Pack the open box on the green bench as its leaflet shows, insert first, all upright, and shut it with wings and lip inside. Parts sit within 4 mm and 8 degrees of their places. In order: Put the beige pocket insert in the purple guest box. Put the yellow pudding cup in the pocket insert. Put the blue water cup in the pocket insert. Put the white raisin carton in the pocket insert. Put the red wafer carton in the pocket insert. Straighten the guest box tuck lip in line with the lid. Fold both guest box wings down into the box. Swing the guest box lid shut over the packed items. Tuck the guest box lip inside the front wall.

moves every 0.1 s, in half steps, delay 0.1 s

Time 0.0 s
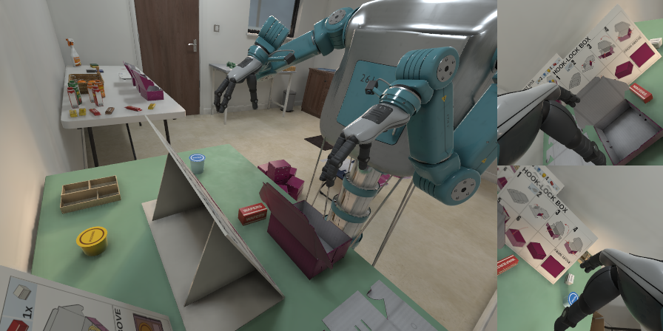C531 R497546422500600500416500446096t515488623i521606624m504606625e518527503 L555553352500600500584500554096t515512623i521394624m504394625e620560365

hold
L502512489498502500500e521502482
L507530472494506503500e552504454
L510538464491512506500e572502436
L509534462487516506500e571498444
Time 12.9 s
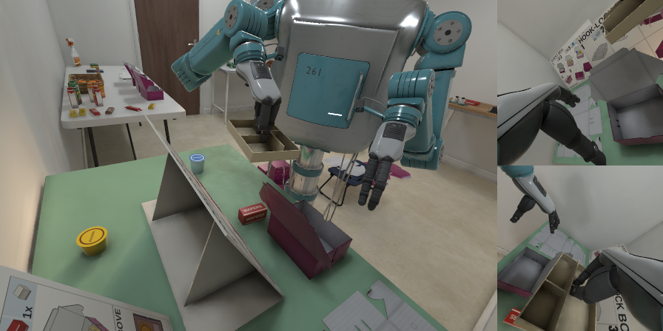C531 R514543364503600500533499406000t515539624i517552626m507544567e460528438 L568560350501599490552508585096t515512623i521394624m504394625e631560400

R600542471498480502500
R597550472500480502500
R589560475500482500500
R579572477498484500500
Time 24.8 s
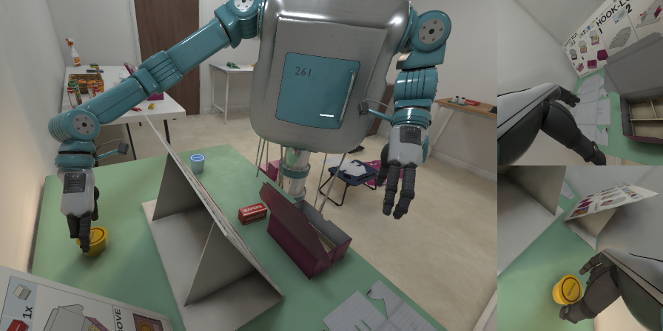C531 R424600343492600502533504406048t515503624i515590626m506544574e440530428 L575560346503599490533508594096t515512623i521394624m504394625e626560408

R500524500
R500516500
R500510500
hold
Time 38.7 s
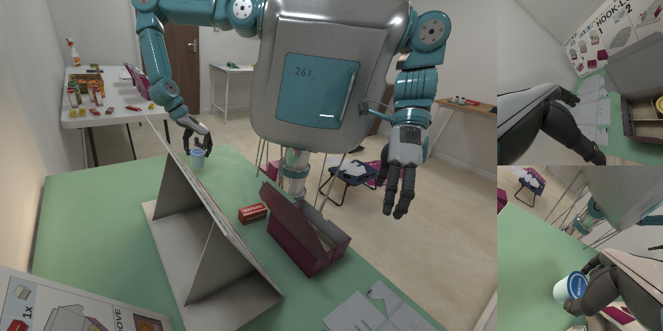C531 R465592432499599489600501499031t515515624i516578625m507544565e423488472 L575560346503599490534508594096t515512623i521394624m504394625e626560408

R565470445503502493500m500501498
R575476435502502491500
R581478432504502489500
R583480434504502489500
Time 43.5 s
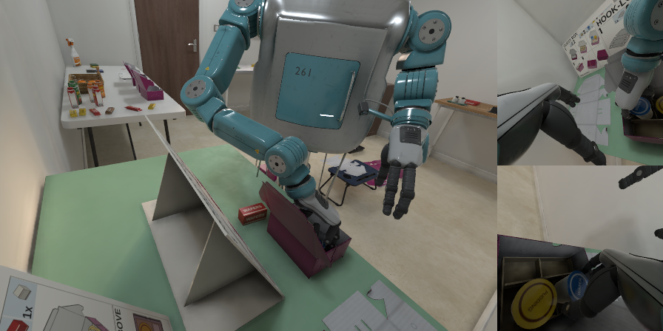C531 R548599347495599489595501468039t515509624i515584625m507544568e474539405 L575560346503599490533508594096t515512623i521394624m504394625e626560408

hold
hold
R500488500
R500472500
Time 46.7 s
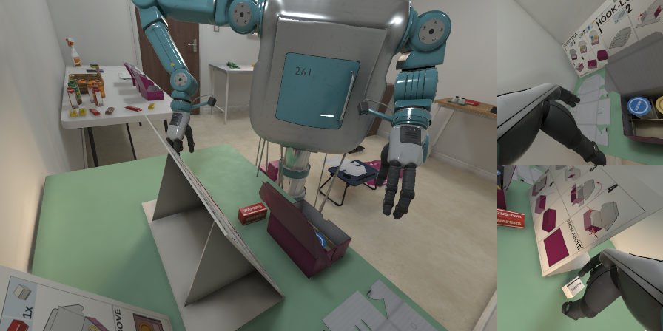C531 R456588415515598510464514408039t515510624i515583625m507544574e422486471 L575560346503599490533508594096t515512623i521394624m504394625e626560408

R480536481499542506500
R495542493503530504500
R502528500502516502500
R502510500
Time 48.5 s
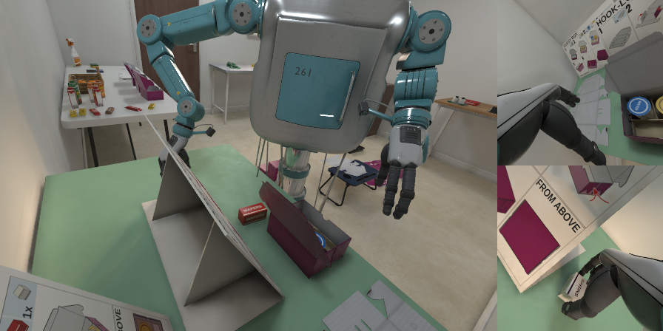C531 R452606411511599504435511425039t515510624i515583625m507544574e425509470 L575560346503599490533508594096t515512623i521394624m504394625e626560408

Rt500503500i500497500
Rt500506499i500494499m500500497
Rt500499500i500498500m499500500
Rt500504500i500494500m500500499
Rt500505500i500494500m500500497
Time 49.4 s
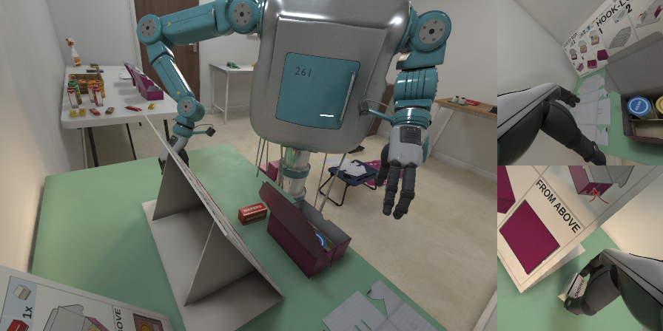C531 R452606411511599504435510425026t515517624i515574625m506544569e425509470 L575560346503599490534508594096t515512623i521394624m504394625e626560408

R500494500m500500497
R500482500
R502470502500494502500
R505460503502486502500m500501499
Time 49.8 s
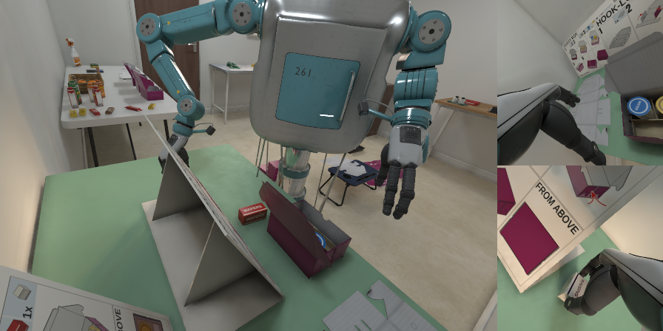C531 R452604411511599504435511425026t515518624i515574626m506544566e425507470 L575560346503599490534508594096t515512623i521394624m504394625e626560408

R519462513506478497500
R540476531508470488500
R561494546511462482500
R578504549512456479500
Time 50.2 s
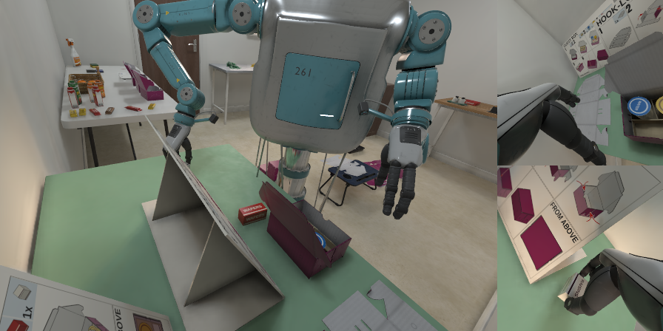C531 R456597414513599509447515416027t515518624i515574626m506545565e423499470 L575560346503599490533508594096t515512623i521394624m504394625e626560408

R591504530510456478500
R598496500507456480500
R598488472503458483500
R593484454502464487500e512568467
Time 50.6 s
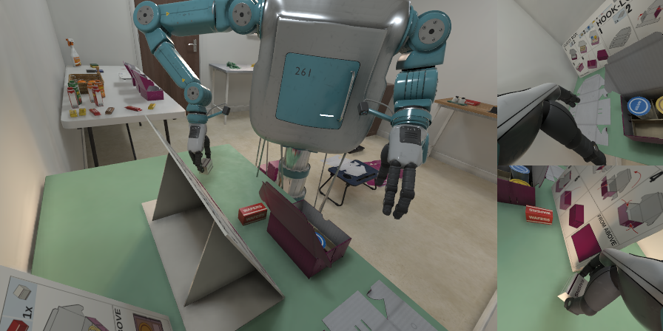C531 R475597421522595522480527406027t515518624i515574626m506545565e424502471 L575560346503599490533508594096t515512623i521394624m504394625e626560408

R589480443500466490500e516574456
R586478439499468494500e523580447
R586478439497472496500e531580437
R586478437496472499500
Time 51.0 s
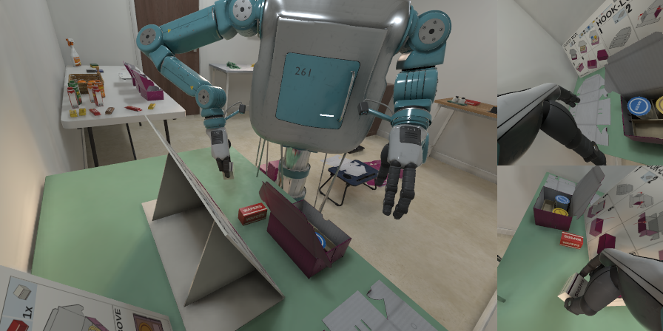C531 R495593410522593529507528404027t515518624i515574626m506545565e427518462 L575560346503599490533508594096t515512623i521394624m504394625e626560408

R586478437496474501500
R586478437496476503500
R586476437495476505500
R586476437494476509500
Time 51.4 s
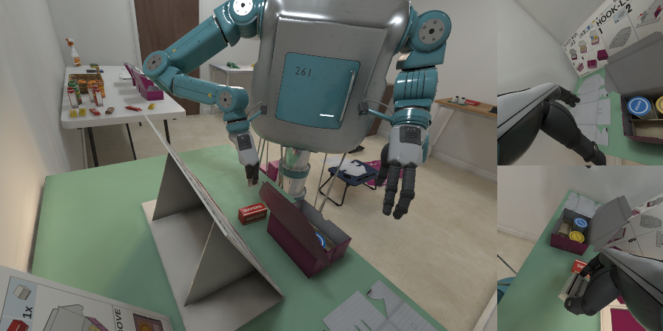C531 R513588396516594530526525407027t515518624i515574626m506545565e438534444 L575560346503599490533508594096t515512623i521394624m504394625e626560408

R588476437494476511500
R588476437496478511500
R586478439496478511500e587502400
R587482441496478511500e589492408
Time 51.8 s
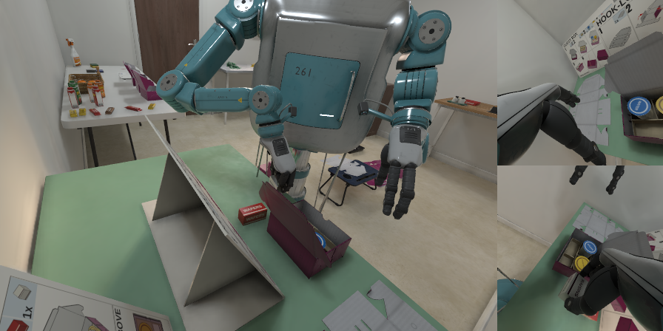C531 R532583382504596529540525412027t515518624i515574626m506545565e455541422 L575560346503599490533508594096t515512623i521394624m504394625e626560408

R579488445496480511500
R565498453498484509500
R543512470499490506500
R520526486498496502500
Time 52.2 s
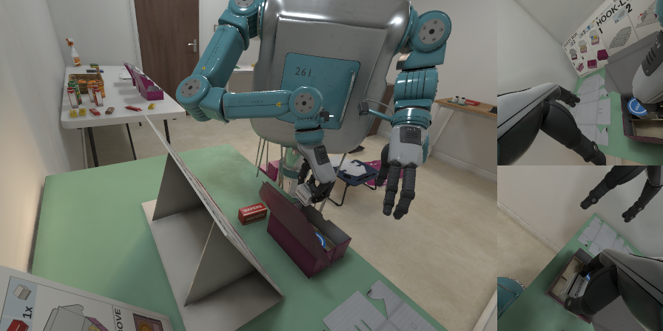C531 R548581370491596527551527418027t515518624i515574626m506545565e473539406 L575560346503599490533508594096t515512623i521394624m504394625e626560408

R505528495498498500500
R500516500
hold
hold
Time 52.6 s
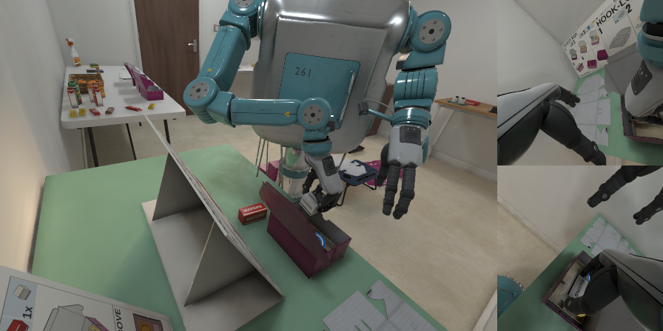C531 R551586369489596526552528419027t515518624i515574626m506545565e476540405 L575560346503599490534508594096t515512623i521394624m504394625e626560408

hold
R496506499
R494512499
R494522501
R496530503
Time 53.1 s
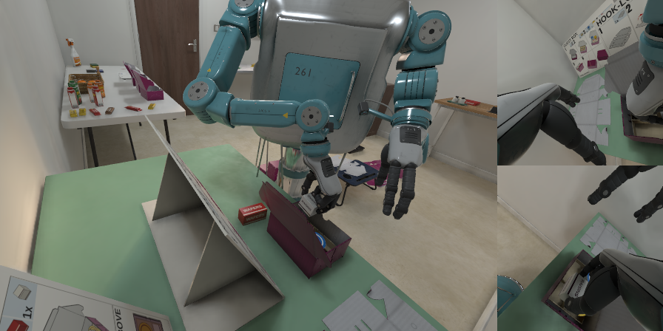C531 R550587368490596526552527419027t515518624i515574626m506545565e476540406 L575560346503599490534508594096t515512623i521394624m504394625e626560408

R498538502
R498538502
R499534504
R498528502
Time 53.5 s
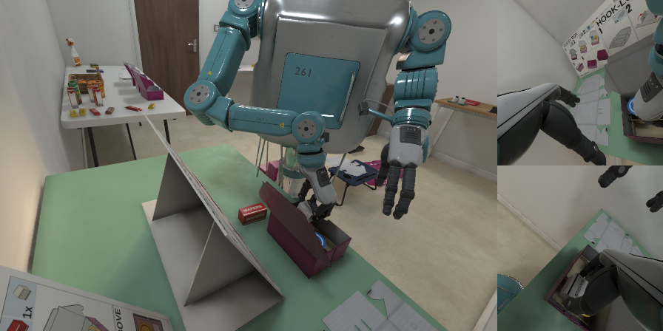C531 R549594369490596526552528419027t515518624i515574626m506545565e476543408 L575560346503599490533508594096t515512623i521394624m504394625e626560408

R496520499
R493512495t501507500
R495512495
R498514498
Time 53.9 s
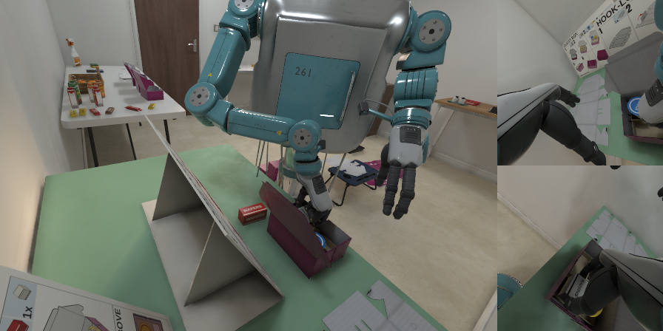C531 R548599369490596526552527419027t515517624i515574625m506545565e476544410 L575560346503599490533508594096t515512623i521394624m504394625e626560408

R501520504
R503522506
hold
R501508504
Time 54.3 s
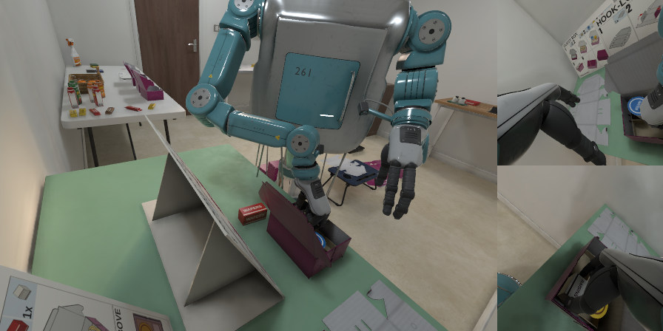C531 R549602369490596525552527419027t515517625i515572625m506545565e476545411 L575560346503599490534508594096t515512623i521394624m504394625e626560408

R501508504
hold
hold
R500500500500500500500
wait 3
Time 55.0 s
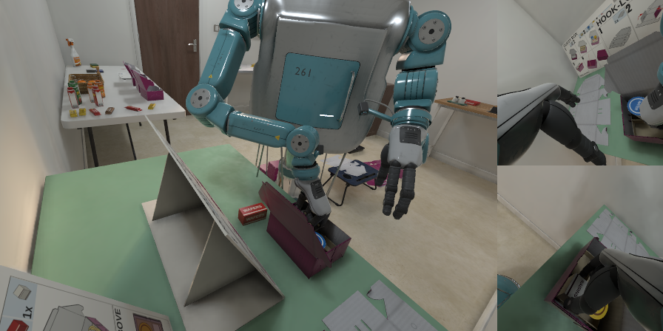C531 R549602369490596525552526419027t515517625i515573625m506545565e476545411 L575560346503599490533508594096t515512623i521394624m504394625e626560408

hold
Rt500506499i500495499
Rt500502500i500499500
Rt500499500i500501500
Rt500498500i500501500
Rt500498500i500502500
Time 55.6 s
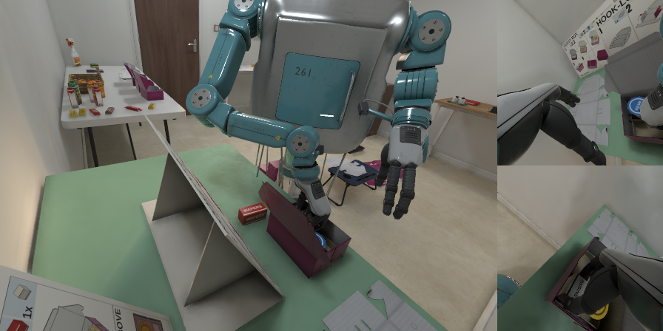C531 R549602369490596525552526419029t515516625i515575626m506545565e476545411 L575560346503599490533508594096t515512623i521394624m504394625e626560408

Rt500497500i500502500
Rt500496500i500503500
Rt500496500
Rt500496500
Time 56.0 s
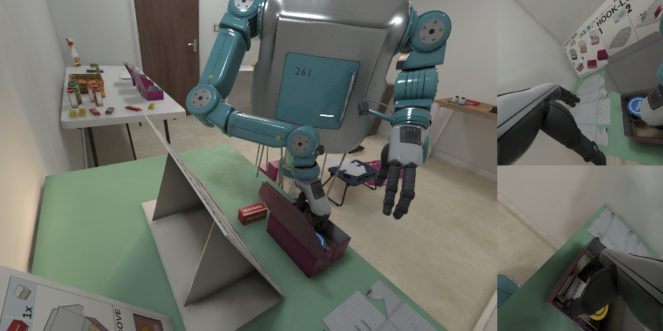C531 R549602369490596525552526419033t515513625i515577625m506545565e476545411 L575560346503599490533508594096t515512623i521394624m504394625e626560408

hold
hold
hold
R500492502
R502482502502500502500
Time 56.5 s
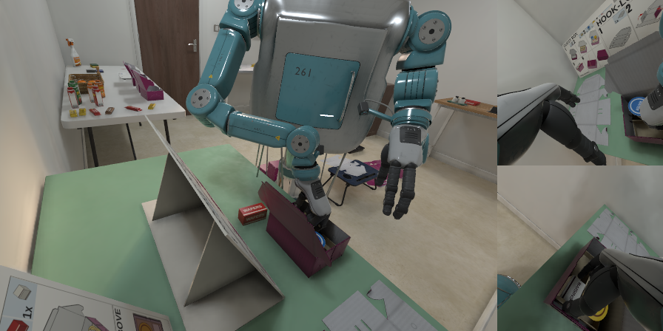C531 R549602369490596525552526419035t515511625i515578625m506545565e476545411 L575560346503599490533508594096t515512623i521394624m504394625e626560408

R502466498
R503450493502498500500t500501500i500501500m500500501
R501436492502498498500t500503500m500499505
R498430490505496495500t500504500m500500506
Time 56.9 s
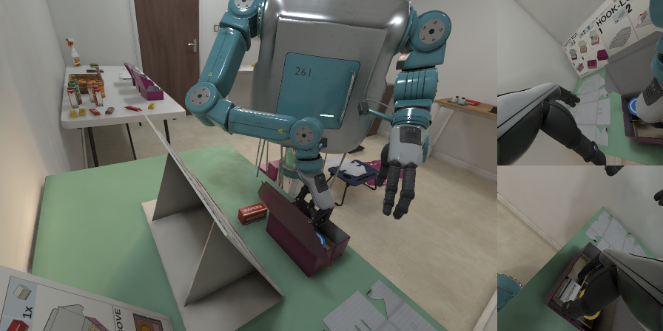C531 R549595368490596526552528419036t515511625i515578625m506545565e476543409 L575560346503599490533508594096t515512623i521394624m504394625e626560408

R485430474511492492500m500500506
R470436457514488487500m500500504
R457444443516486485500m500499503
R454452439516486485500
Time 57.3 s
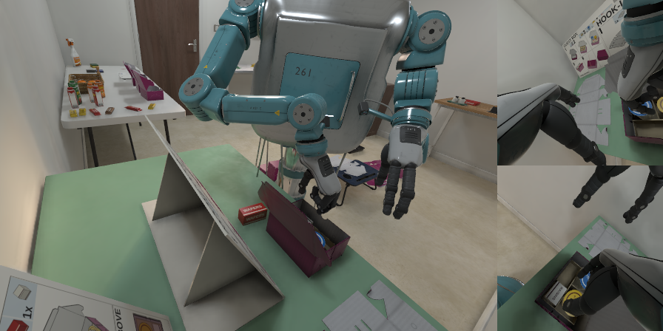C531 R546581363494595532559529424032t515514625i515579625m506544572e473537404 L575560346503599490533508594096t515512623i521394624m504394625e626560408

R464462450512490488500
R475474464508492490500
R487486482
hold
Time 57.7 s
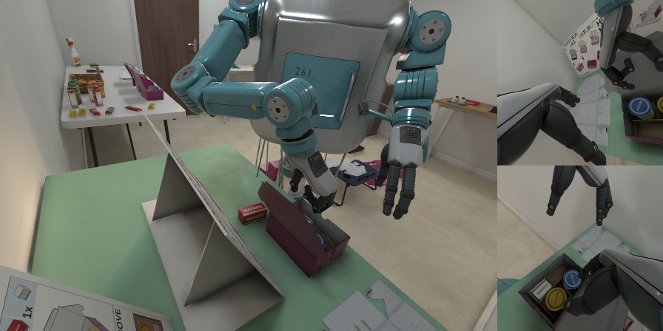C531 R538572353500592540567530432032t515514625i515579625m506543574e471531399 L575560346503599490533508594096t515512623i521394624m504394625e626560408

hold
hold
Le511496492
Le529488478
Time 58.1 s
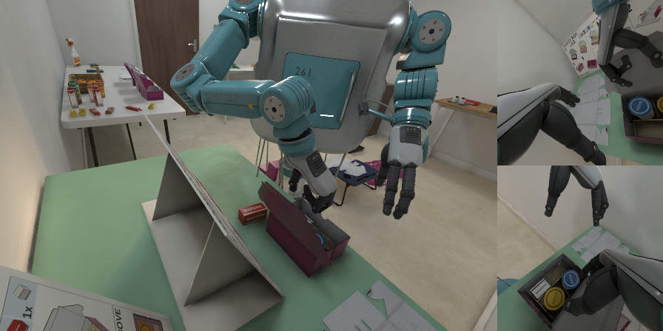C531 R538572352500592540568529433032t515514625i515579625m506543574e471530399 L575560346503599490533508594096t515512623i521394624m504394625e626560408

R500500498 Le541480470
Le541478470
hold
hold
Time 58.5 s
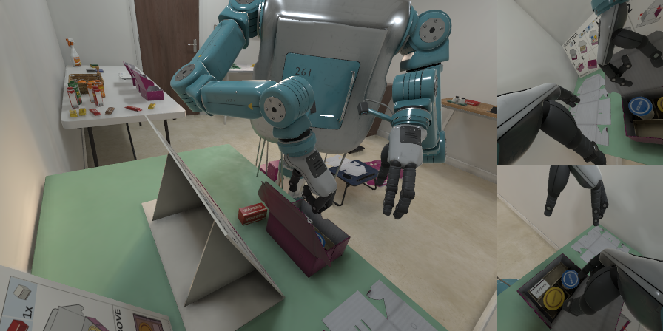C531 R538572352500592540568530433032t515514625i515579625m506543574e471530399 L575560346503599490533508594096t515512623i521394624m504394625e634556402

hold
hold
Li499500500m500504500
Li498500500m500524497
Li496500500m501550480
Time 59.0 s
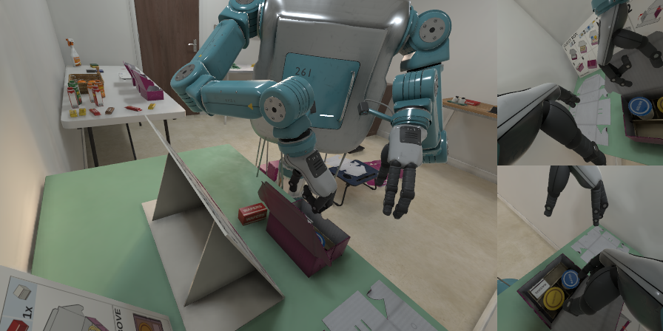C531 R538572352500592540568530433032t515514625i515579625m506543574e471530399 L575560346503599490533508594096t515512623i521394624m504397625e634556402

Li495500500m502554456
Lm501533457
Lm501511475
Lm501502492
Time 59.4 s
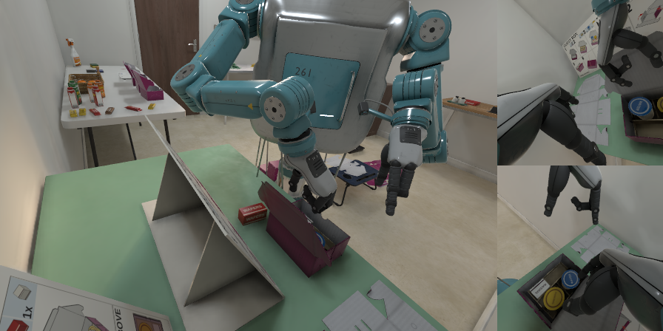C531 R538572352500592540568530433032t515514625i515579625m506543574e471530399 L575560346503599490533508594072t515512623i516396624m506455581e634556402

Lm500501495
Lt500499501i500503501
L490502512506506501500t500495501i500505501
L475504527516512501500t500494502m500500499
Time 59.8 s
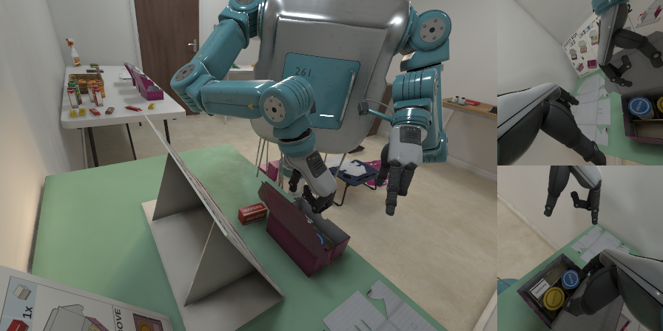C531 R538572352500592540568530433032t515514625i515579625m506543574e471530399 L575561346503600491534508594070t515512623i515398625m506456575e634556402

L457508545525520502500t500494501i500502500
L442514560531528502500t500492502i500503501m500500499
L435524567531528502500t500501500i500494498m501500500
L435534567527526501500t500497501i500498500
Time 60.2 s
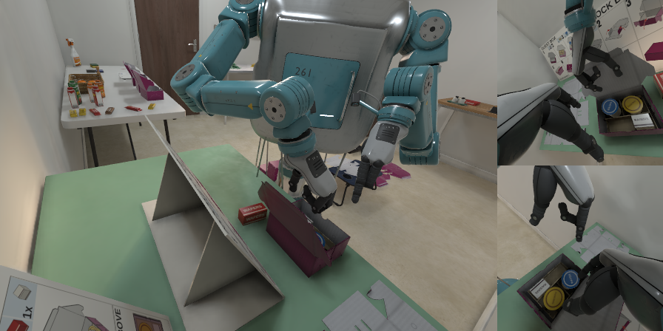C531 R538572352500592540568530433032t515514625i515579625m506543574e471530399 L565563358502600509549491587057t515504625i516406627m506456574e628557400

L435542567520522500500t500481502i500517502m500500498
L437548567514518499500t500501499i500499499m499500500e476510523
L437554565510516500500t500495501i500507501m500500499e490504510
L436556563508516501500t500511498i500488498m500500501e495500497
